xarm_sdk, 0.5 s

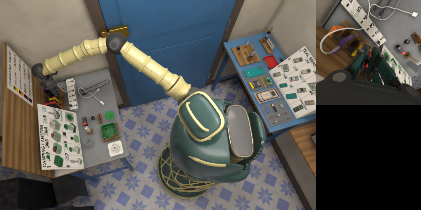R 948 -372 1038, 4 3 -100, -73 68 0, 11. Base. Camera 252 319 2322, 1 -41 -91, -100 1 -1
arm.set_servo_cartesian([947.6, -371.9, 1038.0, -179.8, 2.9, -132.8])
arm.set_gripper_position(87)
base.move(0.0, 0.0, 0.0)

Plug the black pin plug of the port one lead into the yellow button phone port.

arm.set_servo_cartesian([990.3, -378.0, 1026.7, -180.2, 28.0, -146.7])
arm.set_gripper_position(2)
